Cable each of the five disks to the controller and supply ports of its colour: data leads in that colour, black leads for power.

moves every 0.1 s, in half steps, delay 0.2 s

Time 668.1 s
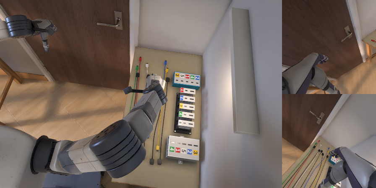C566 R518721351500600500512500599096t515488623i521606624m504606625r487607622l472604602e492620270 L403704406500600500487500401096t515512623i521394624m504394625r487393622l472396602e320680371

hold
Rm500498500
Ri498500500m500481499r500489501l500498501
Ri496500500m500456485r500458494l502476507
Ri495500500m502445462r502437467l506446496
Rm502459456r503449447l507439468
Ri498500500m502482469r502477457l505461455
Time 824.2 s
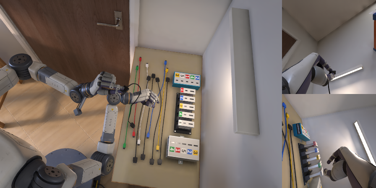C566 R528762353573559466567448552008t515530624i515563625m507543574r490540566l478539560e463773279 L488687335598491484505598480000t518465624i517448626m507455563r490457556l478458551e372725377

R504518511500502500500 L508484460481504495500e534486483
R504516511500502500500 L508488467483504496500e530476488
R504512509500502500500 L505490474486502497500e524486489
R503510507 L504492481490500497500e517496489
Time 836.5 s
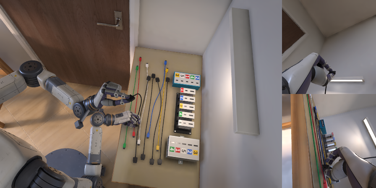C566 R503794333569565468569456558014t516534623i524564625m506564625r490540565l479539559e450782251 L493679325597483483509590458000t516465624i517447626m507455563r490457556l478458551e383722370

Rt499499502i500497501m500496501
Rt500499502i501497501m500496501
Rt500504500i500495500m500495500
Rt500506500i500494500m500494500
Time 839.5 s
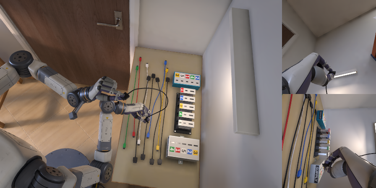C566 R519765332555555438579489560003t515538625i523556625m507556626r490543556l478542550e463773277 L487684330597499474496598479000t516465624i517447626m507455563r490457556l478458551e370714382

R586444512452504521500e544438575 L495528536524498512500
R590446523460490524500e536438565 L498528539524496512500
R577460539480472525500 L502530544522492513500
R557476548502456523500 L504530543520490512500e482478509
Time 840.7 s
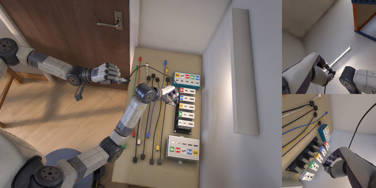C566 R555752352569566470527516595003t515538625i523556625m507556626r490543556l478542550e476759290 L490703356597525497475596516000t516465624i517447626m507455563r490457556l478458551e360706387

R597538495 L519522538507486502500e515506494
R574544493 L516520530505488502500
R545546493 L511514522505490502500
R522536496 L506508515
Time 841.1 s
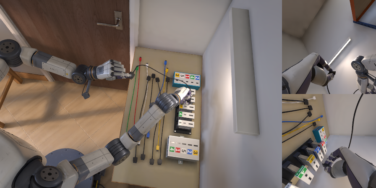C566 R574759354568571484515507599003t515538625i523556625m507556626r490543556l478542550e484753288 L494708365596527508472594519000t516465624i517447626m507455563r490457556l478458551e363706386

R506522500 L503504507
R500510500 L501500504500498500500
hold
R500500500500498500500
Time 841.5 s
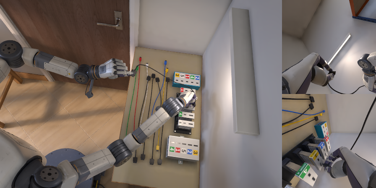C566 R578765353569571485515506599003t515538625i523556625m507556626r490543556l478542550e484753287 L496710368595528512470594520000t516465624i517447626m507455563r490457556l478458551e364707385

hold
hold
hold
R497500499
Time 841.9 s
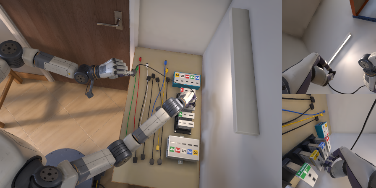C566 R578765353569571485514506599003t515538625i523556625m507556626r490543556l478542550e484753287 L496710368595528512470594519000t516465624i517447626m507455563r490457556l478458551e364707385

R495502498499498498500
hold
R497504499
hold
R500504500 Lt503478491i504521490
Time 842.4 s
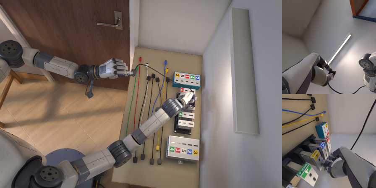C566 R577766353569571486513507599003t515538625i523556625m507556626r490543556l478542550e484754286 L496710368595528512470594519000t516465624i517447626m507455563r490457556l478458551e364707385

R500504500
R500506500
R500508500
R500510500
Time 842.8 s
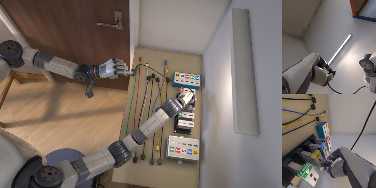C566 R577766353569571486513507599003t515538625i523556625m507556626r490543556l478542550e484754286 L496710368595528512470594519000t516465624i516447626m507455563r490457556l478458551e364707385

R501512497
R501514497
R501516497
R501518497
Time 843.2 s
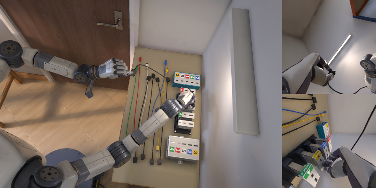C566 R577767353570570486513506599003t514538625i523556625m507556626r490543556l478542550e484755286 L495710368595528512470594519000t516465624i516447626m507455563r490457556l478458551e364707385

hold
hold
hold
hold
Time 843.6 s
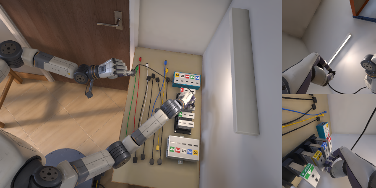C566 R577767353570570486513506599003t514538625i523556625m507556626r490543556l478542550e484755285 L495709367595528512470594519000t516465624i516447626m507455563r490457556l478458551e364707385

hold
Rt505530486i498485494m498485492
R504516499t505532485i498484494m498484492
hold
R503518497
hold
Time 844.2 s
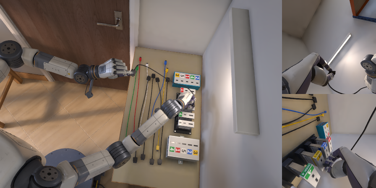C566 R577767353570570486513506599003t513538624i524556625m505556626r490543556l478542550e484755286 L495709367595528512470594519000t516465624i516447626m507455563r490457556l478458551e364707385

hold
R504526494
R506536493
R507544491
R509552490 Lt502479492i504522490
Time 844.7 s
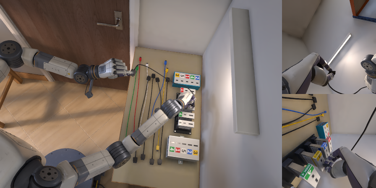C566 R577768353570570487513505599003t513538624i524556626m505556626r490543556l478542550e483755285 L495709368595527512471594519000t516465624i516447626m507455563r490457556l478458551e364707385

R510560487
R510566487
R510566487
L514508503
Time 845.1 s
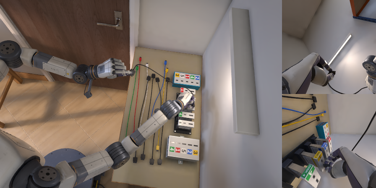C566 R577768353572569488513503599002t512538624i524555625m505556626r490543556l478542550e483756285 L494709367595527512471594519000t516465624i517447626m507455563r490457556l478458551e364707385

R509552490
R510540492
R509532495
R507524495
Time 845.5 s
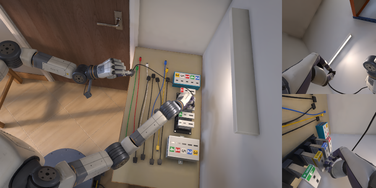C566 R577768353572569488514503599002t511538624i523555625m505556626r490543556l478542550e483756285 L494709367595527512471594519000t516465624i517447626m507455563r490457556l478458551e364707385

R506524493
hold
hold
hold
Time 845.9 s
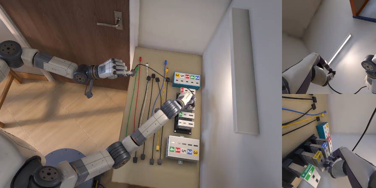C566 R577768353570570487514505599003t512538624i524556626m505556626r490543556l478542550e484755285 L495709367595527512471594519000t516465624i517447626m507455563r490457556l478458551e364707385

hold
R505518496
R503510497
R504506499
R502502499
R502498499
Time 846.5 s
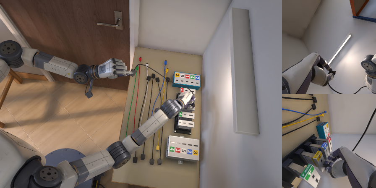C566 R577768353570570486514506599003t513538624i524556626m505557626r490543556l478542550e484755285 L495710368595528512470594519000t516465624i517447626m507455563r490457556l478458551e364707385

R501496497
R501496497500500500500
hold
R502498499
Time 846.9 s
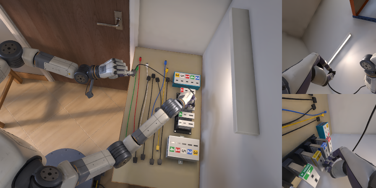C566 R577767353569571486513507599003t513538624i524556626m506557626r490543556l478542550e484754286 L496710368595528512470594519000t516465624i517447626m507455563r490457556l478458551e364707385

hold
hold
Lt503479492
hold
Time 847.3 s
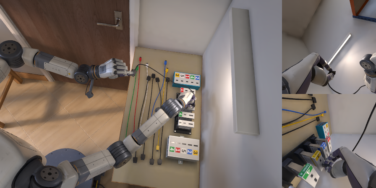C566 R578767353569571486514506599003t513538624i524556626m506557626r490543556l478542550e484754286 L496710368595528512470594519000t516465624i517447626m507455563r490457556l478458551e364707385

hold
hold
R497500499
R497500499502500499500
R497500499509502496500
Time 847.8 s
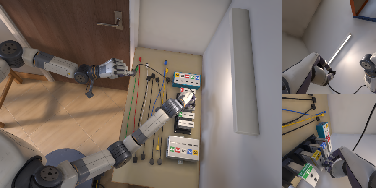C566 R577767353570570486514506599003t513538624i524556626m506557626r490543556l478542550e484754286 L496710368595528512470594519000t516465624i517447626m507455563r490457556l478458551e364707385

R499500498515504494500
R499500498513504495500
R499502498
R500502500e493504505
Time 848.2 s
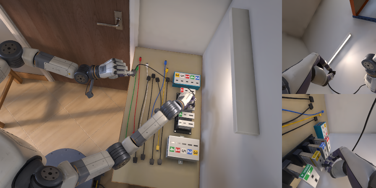C566 R577767353571569490516499599003t513538624i524556626m506557626r490543556l478542550e482757284 L496710368595528512470594519000t516465624i517447626m507455563r490457556l478458551e364707385

R500506500
R500508500
R500510500
R502512499
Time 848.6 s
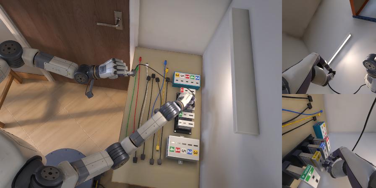C566 R577767353572569490516498599003t513538624i524556626m506557626r490543556l478542550e481758284 L496710368595528512470594519000t516465624i517447626m507455563r490457556l478458551e364707385

R502514499
hold
hold
hold
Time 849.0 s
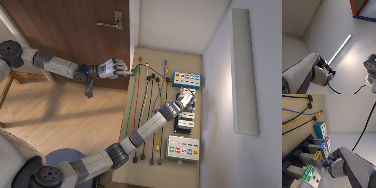C566 R577767353572569490516497599003t512538624i524556626m505557626r490543556l478542550e481758284 L495710368595528512470594519000t516465624i517447626m507455563r490457556l478458551e364707385

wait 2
R501512497t507535482i496483492m499481490
R501514497t507536481i495482491m499481489
hold
R501516497
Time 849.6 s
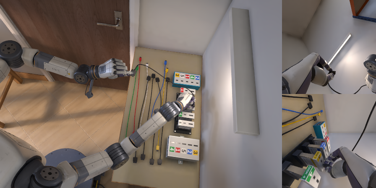C566 R577767353572569490516497599002t513539624i525555626m507557626r490543556l478542550e481758284 L495710368595528512470594519000t516465624i517447626m507455563r490457556l478458551e364707385

R504522494
R505534492
R509546490
R510560487
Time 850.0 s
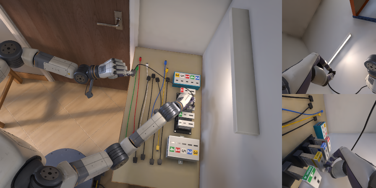C566 R577768353572568491516497599002t510538624i517555625m507556625r490543556l478542550e481759284 L495709368595527512471594519000t516465624i517447626m507455563r490457556l478458551e364707385

R511570485
R515578483
R518576485 Lt504479492
hold
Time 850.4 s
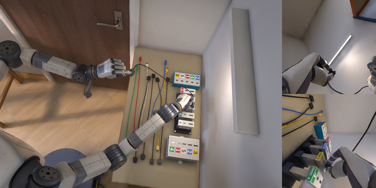C566 R576770352574567492515494599002t508540623i517556625m507557625r490543556l478542550e480760282 L494709367595527513471594519000t516465624i517447626m507455563r490457556l478458551e363707385

hold
hold
hold
hold
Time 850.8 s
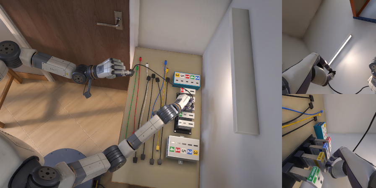C566 R576770352575566494515493599002t509540623i517557625m507557625r490543556l478542550e480760282 L493709367596527512471594519000t517465624i517447626m507455563r490457556l478458551e364707385

R517558489
R516542492
R515528494
R511516496
R509510496
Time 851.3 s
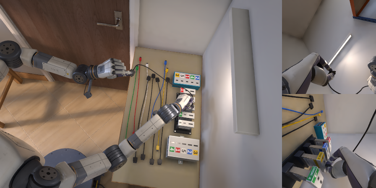C566 R576770352573568492515495599002t509539624i517556625m507557625r490543556l478542550e480760282 L495709367595527512471594519000t517465624i517447626m507455563r490457556l478458551e364707385

R509506496
hold
R507506495
hold
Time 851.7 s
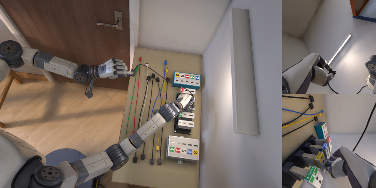C566 R577769353572569491516497599002t510539624i518556625m507557625r490543556l478542550e481759283 L495710368595528512470594519000t517465624i517447626m507455563r490457556l478458551e364707385

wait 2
R504504499
R503502501500500500500i502481492
Rt508526488i503485494m498486493r500499502l500499501
R503502501t506508497i504495498m499496498r500498506l501499503
Rt505495500i504503500m499503499r500499506l501498507
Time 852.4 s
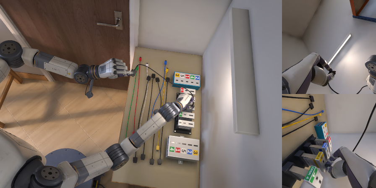C566 R577769353572569491516497599002t510539624i518556625m508557626r490543556l478542550e481759283 L496710368595528512470594519000t517465624i517447626m507455563r490457556l478458551e364707385

R498506501t503494500i502505500m499504499r500498508l501499505
Rt503494500i502506500r500499506
Ri503506501r500499505l500500502
Rt500499500r500500504
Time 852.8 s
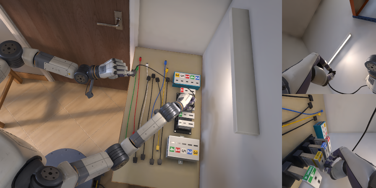C566 R577769353572569491516497599010t515534624i522558624m506560625r490540564l479540557e481758283 L496710367595528512470594519000t517465624i517447626m507455563r490457556l478458551e364707385

Ri502505501l500500502
R501504502498498505500i502505501r500500501
R505500502497496508500i502505502
R507498502497496510500l500499501
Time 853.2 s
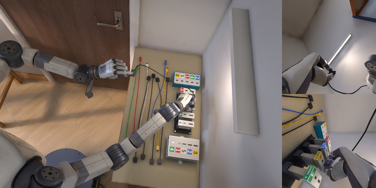C566 R577768353572569491516497599014t515532624i524560624m506561625r490540568l479540559e481758284 L495710367595528512470594519000t517465624i517447626m507455563r490457556l478458551e364707385

R507496502497496508500i501505502r500500499
hold
R503498501499498503500i500501500r500500499
Ri499497499r500500499
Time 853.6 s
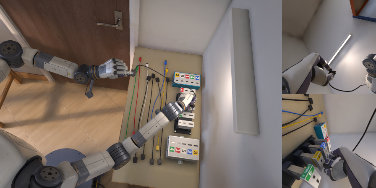C566 R578768353568572491513500599016t515532624i525564626m506561625r490540568l478539560e484755284 L496710368595528512470594519000t517465624i517447626m507455563r490457556l478458551e364707385

Rr499501499
Ri499497499r499501499
Rt500504500i499494500m500496500r500500499
hold
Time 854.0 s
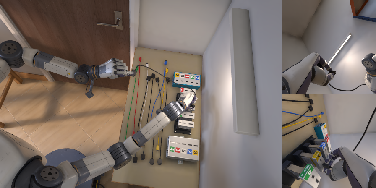C566 R578768353568573491513500599015t515532624i524562625m506561625r490540566l478539560e484755284 L496710368595528512470594519000t517465624i517447626m507455563r490457556l478458551e364707385

Ri500495500m500496500
Rt500504500i500494499m500496500
Rt500499500i500497500m500495500
Rt500506499i499496499m500497499
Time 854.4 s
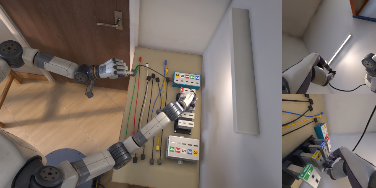C566 R578767353568573491513500599007t515535624i524557626m506558625r490540566l478539560e484755284 L496710368595528512470594519000t517465624i517447626m507455563r490457556l478458551e364707385

Rt502521492i497489496m499490495r500501498l501501498
Rt504533484i496483492m499485491r500500497
R501506497t504536481i496481491m499483490r500500497l501501497
R503514497t504535482r500500497
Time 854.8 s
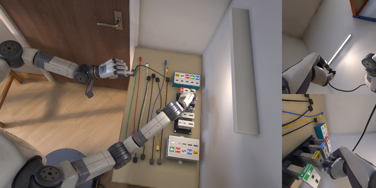C566 R578768353568573491513500599003t515537624i524555626m507555625r490541564l479540558e484755284 L496710368595528512470594519000t517465624i517447626m507455563r490457556l478458551e364707385

R505526496m497484491r500500497l500500498
R508536493r500500497l500500498
R509548490r500500497l500500498
R513560489
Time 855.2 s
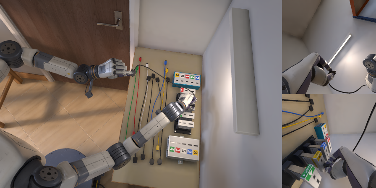C566 R578769353569572492512499599002t512538624i517555625m507555625r490540561l479540555e484756284 L495709367595527512471594519000t517465624i517447626m507455563r490457556l478458551e364707385

R513562489r500501497l500501498
R515560488
hold
Rr500501499l500501498
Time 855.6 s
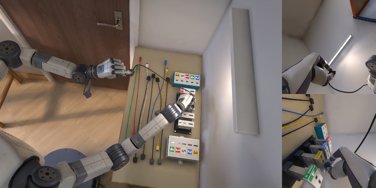C566 R577769353570571494512497599002t511538623i518555625m508556625r490541558l478541553e483757283 L494709367595527513471594519000t517465624i517447626m507455563r490457556l478458551e364707385

hold
hold
R513544490t508532484m497484492r499501499e498500505
R512530493t508531485i502482492
R512518498 Lt502480492
